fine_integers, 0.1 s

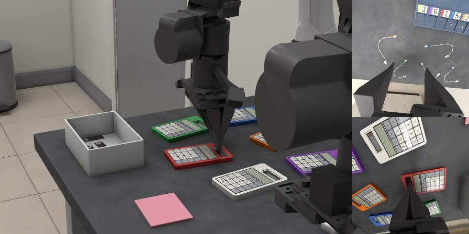R 351 -160 21, 0 1 -100, 100 -3 0, 0. L 400 292 112, -1 2 -100, -1 100 2, 75. Camera 744 605 434, -35 -85 -39, -93 38 1
35051,-15968,2089,-22560,-21798,-171,0,39994,29164,11221,225,-31291,-295,7500

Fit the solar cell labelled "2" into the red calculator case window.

35210,-15927,2100,-22607,-21793,-253,0,39998,29142,11220,215,-31292,-294,7500
